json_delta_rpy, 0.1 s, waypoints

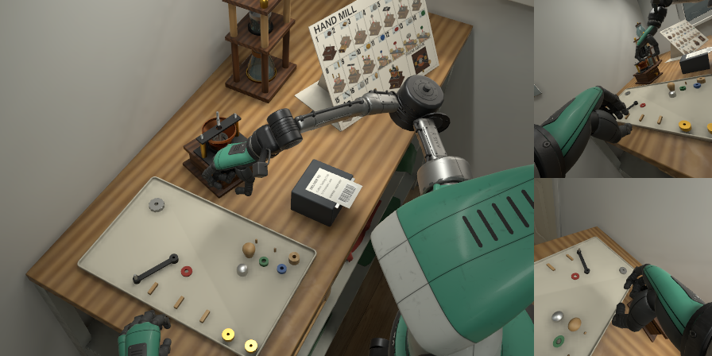R 535 -244 1008, 4 14 -99, 100 -3 4, 17, tips 17 24 106, 17 69 108, 6 43 74, -10 41 66, -22 39 60. L 564 85 968, 1 -55 -83, -41 76 -51, 16, tips 15 -32 124, 21 -62 125, 4 -62 125, -13 -63 122, -28 -65 109. Base. Camera 256 473 2004, 16 -61 -78, -97 -25 -1

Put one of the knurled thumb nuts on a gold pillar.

{"right": {"position": {"x": -21.8, "y": 47.7, "z": -19.4}, "rotation": {"roll": -1.2, "pitch": 0.3, "yaw": 6.5}, "thumb": {"thumb_x": 0.8, "thumb_y": 0.7, "thumb_z": 0.0}, "index": {"index_x": 0.0, "index_y": -0.4, "index_z": 0.0}, "middle": {"middle_x": 0.0, "middle_y": 0.0, "middle_z": -0.8}, "ring": {"ring_x": 0.0, "ring_y": 0.0, "ring_z": 0.1}, "little": {"little_x": 0.6, "little_y": 0.2, "little_z": -1.1}}, "left": {"position": {"x": -0.2, "y": -0.6, "z": 0.0}, "rotation": {"roll": 0.0, "pitch": -0.4, "yaw": -0.2}, "thumb": {"thumb_x": 0.1, "thumb_y": 0.2, "thumb_z": 0.0}, "index": {"index_x": 0.0, "index_y": -0.1, "index_z": -0.2}, "middle": {"middle_x": 0.0, "middle_y": -0.5, "middle_z": -0.3}, "ring": {"ring_x": 0.0, "ring_y": -0.5, "ring_z": 0.0}, "little": {"little_x": 0.0, "little_y": 0.8, "little_z": 0.0}}, "base": {"forward": -0.1, "left": 0.2, "turn_left": 0.0}}
